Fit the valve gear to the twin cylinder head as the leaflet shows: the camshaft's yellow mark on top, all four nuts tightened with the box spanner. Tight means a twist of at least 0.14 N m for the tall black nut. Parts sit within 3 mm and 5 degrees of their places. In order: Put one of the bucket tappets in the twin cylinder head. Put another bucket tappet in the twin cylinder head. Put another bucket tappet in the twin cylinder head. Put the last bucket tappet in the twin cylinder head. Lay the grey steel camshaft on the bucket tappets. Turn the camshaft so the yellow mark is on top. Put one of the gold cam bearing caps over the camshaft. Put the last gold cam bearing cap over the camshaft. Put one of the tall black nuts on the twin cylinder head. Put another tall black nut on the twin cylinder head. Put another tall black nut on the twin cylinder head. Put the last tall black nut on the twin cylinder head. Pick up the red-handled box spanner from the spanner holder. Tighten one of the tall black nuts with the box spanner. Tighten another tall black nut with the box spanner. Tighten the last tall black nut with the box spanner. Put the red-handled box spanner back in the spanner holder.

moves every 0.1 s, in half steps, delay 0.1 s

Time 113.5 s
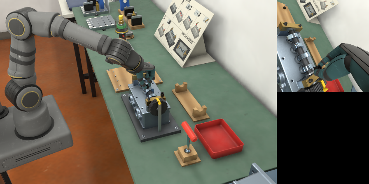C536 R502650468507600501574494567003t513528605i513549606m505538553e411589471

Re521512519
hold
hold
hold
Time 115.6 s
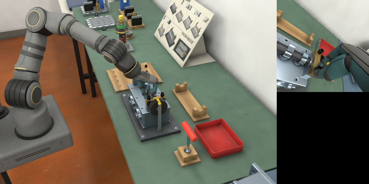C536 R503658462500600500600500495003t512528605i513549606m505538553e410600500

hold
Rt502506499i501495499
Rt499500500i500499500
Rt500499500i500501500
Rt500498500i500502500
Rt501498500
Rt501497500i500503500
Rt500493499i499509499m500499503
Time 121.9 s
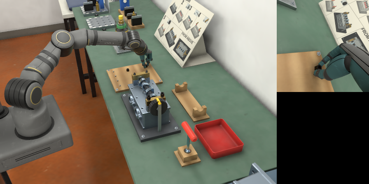C536 R502692574500600500561500579003t512528605i513551606m506537562e418632520

Rt501508497i501493497m500500498
Rt501510497i501492497m500500497
R501484491504500498500t501510497i501491497
R502450478507502495500m500500497
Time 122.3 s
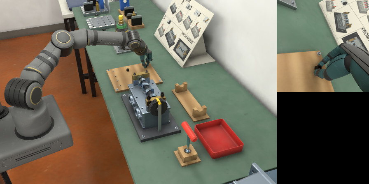C536 R502692574500600499561500579002t512529605i513550605m506537560e418632520

R501418454512504486500
R499400425519506479500
R495402400523508473500m500500497
R495410383525510470500
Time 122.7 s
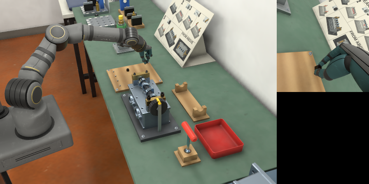C536 R503682568507600506562491578002t513530605i513550605m506537558e413622519

R494418375521512472500
R496426370514512477500m500500498
R498428369504512490500
R501432372492512508500
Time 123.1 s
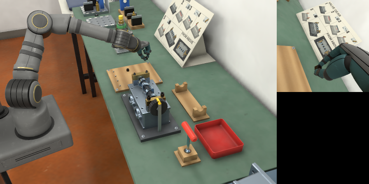C536 R502667549524596518563471572002t513530605i513550605m506537555e404605509

R503434371481510523500m500501498
R505440366477512533500
R507456365478512535500
R507480371480510534500
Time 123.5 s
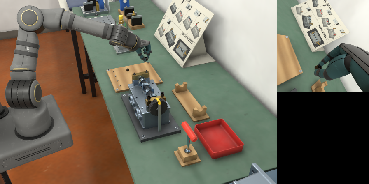C536 R502657531520597512568478570002t513530605i513550605m506538553e402598501

R505498398484508528500
R503504438
hold
R501500491
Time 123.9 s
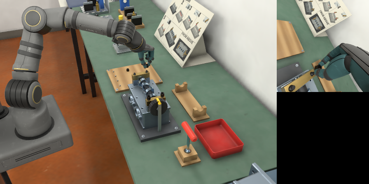C536 R503654510501600501574499567002t513530605i513550605m506538553e408599499

hold
hold
R502506499
R500514500
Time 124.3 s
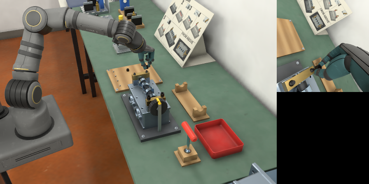C536 R502654509500600500575500567002t513530605i513550605m506538553e408599499

R500518500501498502500
R500516500e505506507
R502512499
R502512499500504500500
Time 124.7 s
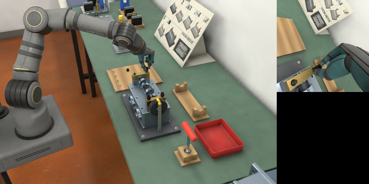C536 R502657509500600500574500567002t513530605i513550605m506538553e409599500

R502508499500530500500
R500504500500558500500
R500502500500580500500
R500502500499588498500
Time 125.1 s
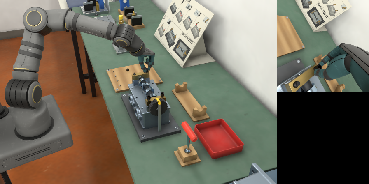C536 R502658509499600500582500557002t513529605i513550605m506538553e406601503

R502502499499590498500e460574581
R502500499499586498500
R502500499499562498500
hold
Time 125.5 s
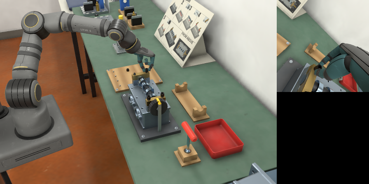C536 R502658509500600500599500510002t512529605i513550605m506538553e399611515

hold
R502502499500504500500
hold
hold
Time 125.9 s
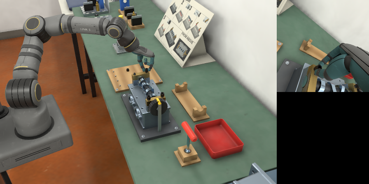C536 R502658509500600500600500495002t512529605i513550605m506538553e398615518

hold
Rt502505499i501496499
Rt501500500i500499500
Rt500499500i500501500
Rt500498500i500502500
R502500499t500498500i500502500
Rt500498500i500503500
Rt500494500i499506500m500499504
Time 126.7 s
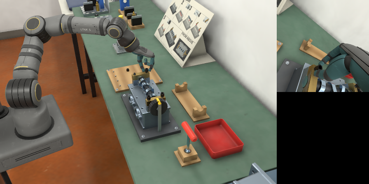C536 R502658509500600500600500495006t512527605i513552605m506538553e398615518

Rt501494500i500504500m500499503
Rt501496500m500500505
Ri500501500m499500505
Rm499500505
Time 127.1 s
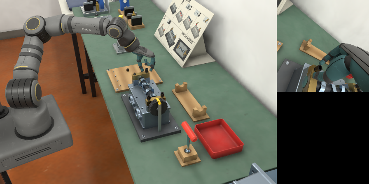C536 R502658509500600500600500495013t512521605i513557605m506537556e398615518

Rm500500502
R501488497m500500502
R501466497
R501456497
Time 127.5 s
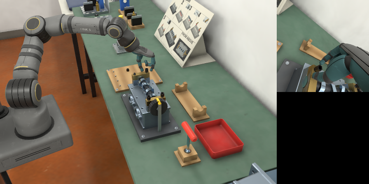C536 R502658509500600500600500495014t512521605i513558605m505537560e399615518

Rm500500501
R502484499m500500501
hold
hold
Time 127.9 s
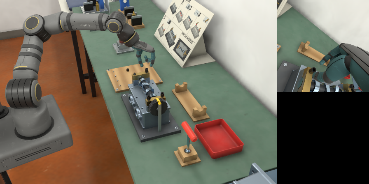C536 R502653509500600500600500495014t512521605i513558605m505537561e399614517

hold
R490490528503488497500t500499500i500501500
R477484555505478491500e462494498
R468490574506466484500
R467504577508462482500
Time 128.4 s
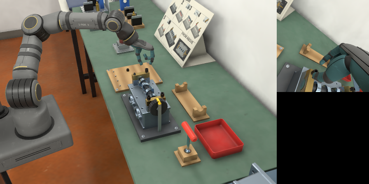C536 R502652511501600501600499498014t512521605i513558605m505537562e396613517

R469518571509458479500
R471526566509456479500
R472528563507456480500e467464466
R473530561507456480500e478464463
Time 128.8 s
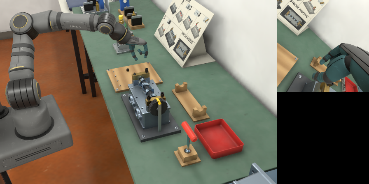C536 R496653525512599507596486523015t512520605i513559606m505537562e387609514

R474532558507456480500
R475532556507456480500
R477534555504456483500
R478534557499456487500
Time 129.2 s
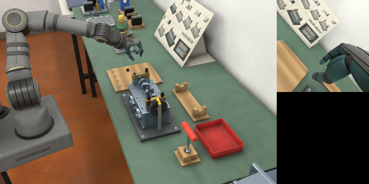C536 R491658536521597515585474546015t512520605i513559605m505537562e385603507

R478534557493454494500
R479534559487454501500
R481536558483454507500
R483540557482456510500
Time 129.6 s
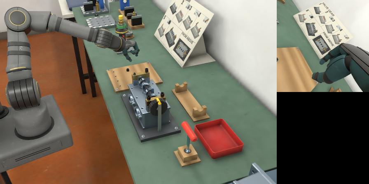C536 R488663544522596519571471564015t512520605i513559606m505537562e388602506

R483542557480456510500
R481544558481456512500
R481548558482456514500
R481554558482458514500
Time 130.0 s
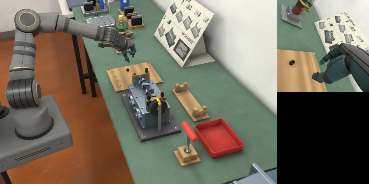C536 R484671556512599512551484585015t512520605i513559606m505537562e394606511

R483564553482460514500
R484568546482464514500
R491552530488476512500
hold
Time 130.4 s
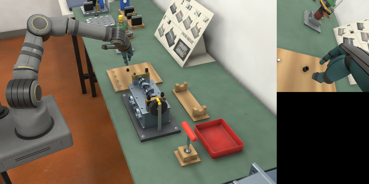C536 R481679564504600504532495595015t512520605i513559606m505537562e402614517

R499508503
hold
hold
hold
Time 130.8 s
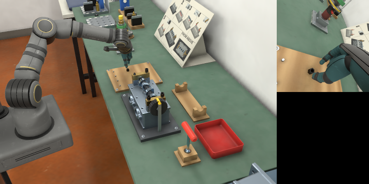C536 R479685566500600500525501597015t512520605i513559606m505537562e404617518

R500516500t501502500i500498500
R500534500502500499500
R500544500
R501540497
R501526497
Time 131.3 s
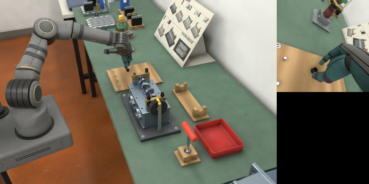C536 R479689567500600500525500597013t513522605i513557606m505537562e405618519

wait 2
R502502499t499500500
hold
Rt499500499
Rt499506500i500495500
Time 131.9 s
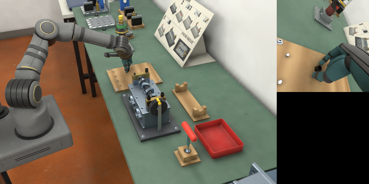C536 R479692567500600500525500597012t513522605i513557606m505537562e405619519

hold
Rt500505500i500494500
Rt500506500i500493500
Rt500506500i500494500
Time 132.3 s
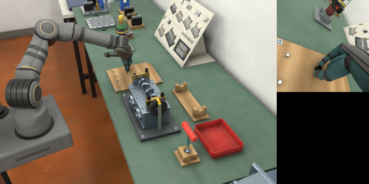C536 R479692567500600500525500597006t513526605i513552606m505537562e405619519

Rt500506500i501493500
Rt501504498i501495498
Rt501508497i502491497m500500498
Rt501510496i502490496m500500497
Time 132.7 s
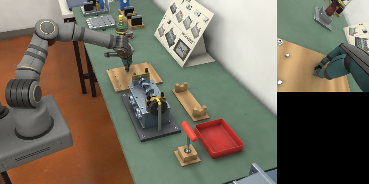C536 R479692567500600500525499597003t512528606i513550607m505537562e405619519

Rt501511497i502489496
R501486491502500499500m500500497
R501456482505502496500
R506424463511508489500
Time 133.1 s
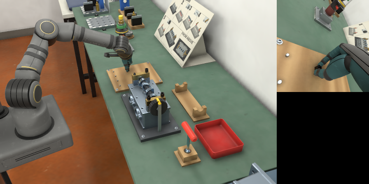C536 R479691566500600501525499597002t513529605i514549606m505537558e405619519

R509410438517516484500m500500497
R511410417522522480500
R513418406524526479500
R511426402524528479500m500500498
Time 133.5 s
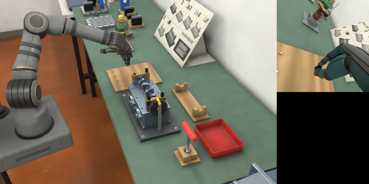C536 R481677557510599511533486593002t513529605i514549606m505537556e400609513

R513434401524530479500
R514438399517530484500
R516440398507532495500m500501498e467462447
R518442397496532510500e473478466
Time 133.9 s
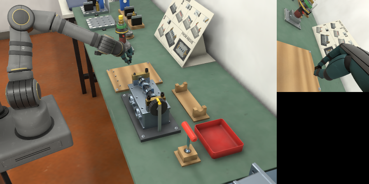C536 R484665541524595520546471584002t513529605i514549606m505537554e393598502

R521444398489532520500e482494488
R522446396483530527500e495504504
R523450393482530529500e510508513
R524464391483528531500e528508515
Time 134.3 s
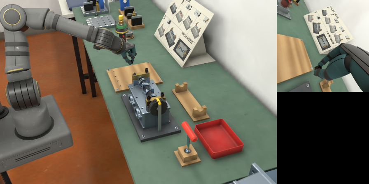C536 R487656523517598511562481576003t513529605i514549606m505538552e389595497

R524488395484524530500e541506511
R519504414487518525500
R511508448
hold
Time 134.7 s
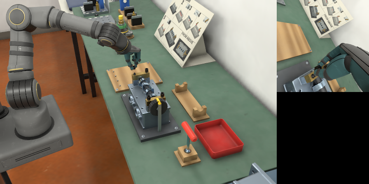C536 R489654508503600502573496568003t513529605i514549606m505538552e395596499

R502500495
hold
hold
R503506501
R503512501498500501500t503511497i501490497
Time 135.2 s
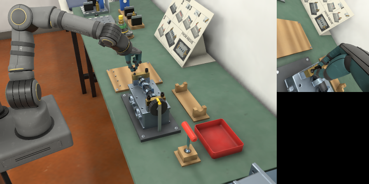C536 R490654505500600500574500567003t513529605i514549606m505538552e396596499

R504516500
R504516498
R502514499
R502512499500506500500
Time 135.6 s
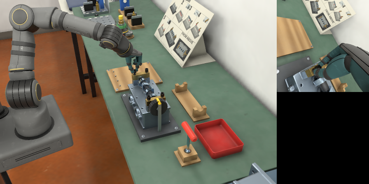C536 R490657505500600499574500567003t514529605i513550606m505538552e397597499

R502508499500530500500t500510497
R503506501500558500500e462538555
R503502501500578500500
R503500501499588498500
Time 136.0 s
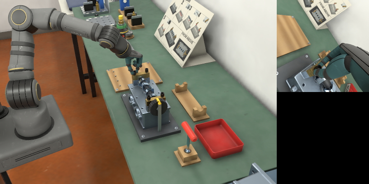C536 R490658505499600499586501552003t514528605i513549606m505538552e395599503

R502500499499590498500e462590585
R502500499499586498500
R502502499499562498500
hold
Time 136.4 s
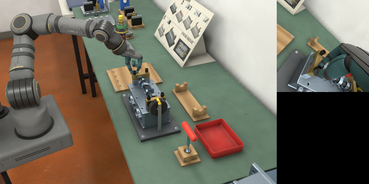C536 R490658505500600499600500504003t512528605i513549606m505538552e388612516

R502502499500514500500
hold
hold
hold
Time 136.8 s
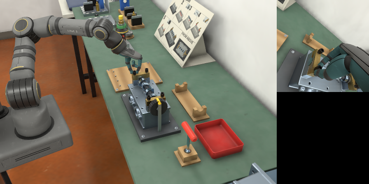C536 R490658505500600499600500494003t512528605i513549606m505538552e387617519

Rt502506499i501495499
Rt501500500i500499500
Rt500499500i500501500
Rt500498500i500502500
Rt500498500
Rt500498500i499503500
Rt500493499i499508499m500499504
Rt500495499i499507499m500500504
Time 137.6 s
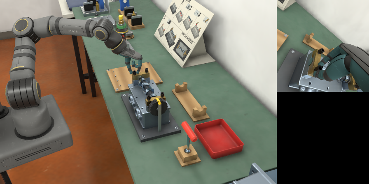C536 R490658505500600499600500494007t512525605i513551606m505538552e387617519

Rt501497499i500505499m500499504
Ri500501500m500499505
Rm500500504
hold
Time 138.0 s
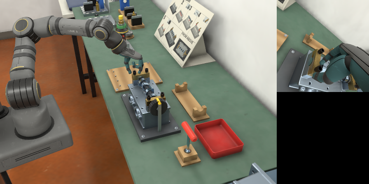C536 R490658505500600499600500494014t512521604i513558605m505537557e387617519

R502486499m500500502
R502464499m500500502
R501456497
R501468497
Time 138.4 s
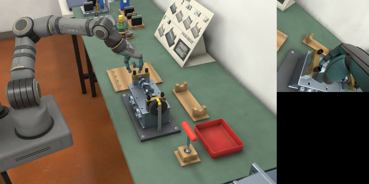C536 R490656505500600499600500494014t513521604i513558606m505537561e387616519

Rm500500501
hold
hold
hold
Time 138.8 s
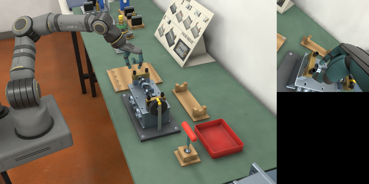C536 R490652505500600499600500494014t513521604i513558605m506537562e388615518

Rt500497501i500505501m499500504
Rt500487502i501514502m499503518
Rt500477501i504524501m498520536
Rt500473498i507525498m500546538
Rt500479497i505518497m501546525
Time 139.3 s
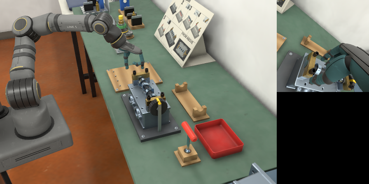C536 R490652505500600499600500494043t513505606i515576607m504545589e388615518

Ri504509497
Ri502504499m501517500
hold
hold
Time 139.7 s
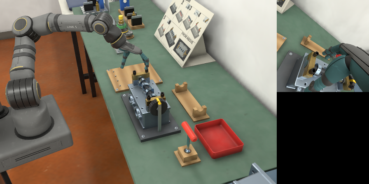C536 R490652505500600499600500494081t513490603i520589604m505587606e388615518

hold
R502498499e496482486
Re491462469
Re490444454
Re489440448
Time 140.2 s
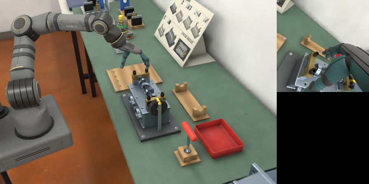C536 R490652505500600499600500494081t513489603i520589604m505590605e387613517

R503498497t500502500i500496501m500498500e492442445
R513484475502498495500t500507501i500490501m500493500e503446445
R529466445504494488500t500512501i500486501m500488500e511450443
R545460414504492479500t500515501i500488500m500488500e517450437
